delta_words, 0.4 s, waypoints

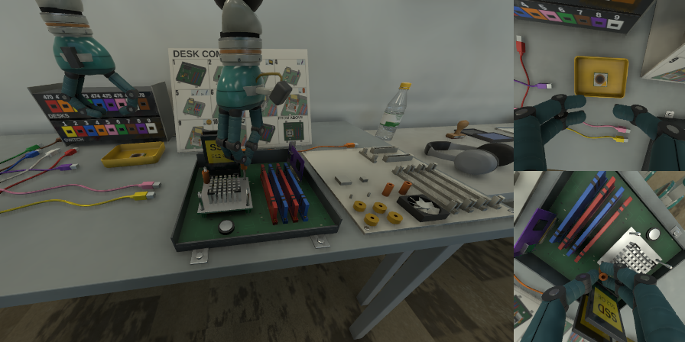R -22 152 292, 0 100 1, -61 1 -80, 2, tips 0 -9 146, 12 9 146, -12 11 146. L -337 109 409, -3 100 9, 98 1 20, 33, tips 0 26 130, 12 -24 131, -12 -25 131. Base. Head -8 33. Camera 235, 0 54 84, 100 0 0

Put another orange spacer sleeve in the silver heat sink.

R down 22 tipaway 0 close 2t500501500i500501500m500499500 L right 1 tipnear 1 close 1t500500500i500500500m500500500 B500500500 E502498
